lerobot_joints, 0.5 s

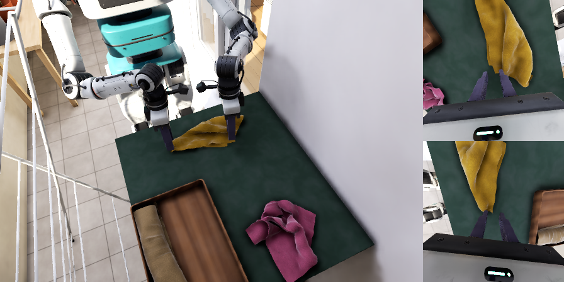R joints 49 4 -48 83 33 -107 -29, 519 -36 60, 16 0 -99, 97 -20 15, 34. L joints 51 23 -45 83 44 -100 -69, 561 176 55, 16 0 -99, -94 29 -15, 33. Torso joints 378. Base. Camera 1050 -74 784, -54 19 -82, 38 93 -3
{"right_j1.pos": 49.5, "right_j2.pos": 4.4, "right_j3.pos": -47.7, "right_j4.pos": 83.2, "right_j5.pos": 33.0, "right_j6.pos": -107.5, "right_j7.pos": -28.9, "right_grip.pos": 26, "left_j1.pos": 51.4, "left_j2.pos": 22.8, "left_j3.pos": -45.3, "left_j4.pos": 82.9, "left_j5.pos": 43.9, "left_j6.pos": -100.5, "left_j7.pos": -69.0, "left_grip.pos": 26, "t1.pos": 378.0, "forward.pos": 0.0, "left.pos": 0.0, "turn_left.pos": 0.0}

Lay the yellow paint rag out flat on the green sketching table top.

{"right_j1.pos": 54.0, "right_j2.pos": -0.7, "right_j3.pos": -46.4, "right_j4.pos": 66.0, "right_j5.pos": 37.4, "right_j6.pos": -106.4, "right_j7.pos": -35.2, "right_grip.pos": 26, "left_j1.pos": 57.8, "left_j2.pos": 14.9, "left_j3.pos": -46.9, "left_j4.pos": 59.6, "left_j5.pos": 46.3, "left_j6.pos": -98.8, "left_j7.pos": -77.9, "left_grip.pos": 26, "t1.pos": 378.0, "forward.pos": 0.1, "left.pos": 0.0, "turn_left.pos": 0.0}
